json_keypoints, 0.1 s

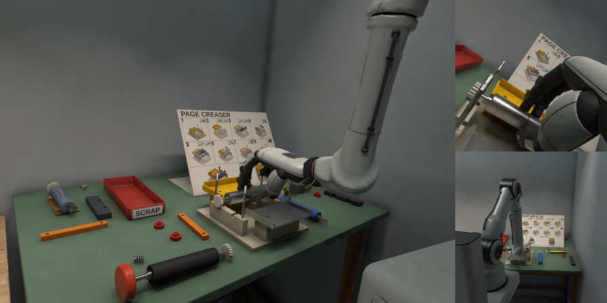R 635 41 78, 58 13 -81, 79 16 59, 25, tips 21 43 176, 34 89 178, 9 90 177, -14 61 79, -31 60 72. Base. Camera 14 437 335, 87 -45 -20, -44 -89 8
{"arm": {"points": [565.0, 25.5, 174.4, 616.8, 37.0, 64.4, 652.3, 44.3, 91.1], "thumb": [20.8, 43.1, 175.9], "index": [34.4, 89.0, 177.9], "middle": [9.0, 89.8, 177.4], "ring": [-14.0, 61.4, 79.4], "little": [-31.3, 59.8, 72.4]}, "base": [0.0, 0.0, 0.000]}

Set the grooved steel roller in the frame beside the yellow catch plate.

{"arm": {"points": [563.6, 26.5, 170.5, 620.9, 40.7, 65.0, 644.6, 45.0, 82.7], "thumb": [26.2, 80.1, 161.9], "index": [31.3, 70.2, 170.9], "middle": [7.4, 72.7, 169.8], "ring": [-14.2, 61.7, 79.1], "little": [-30.8, 59.8, 72.4]}}
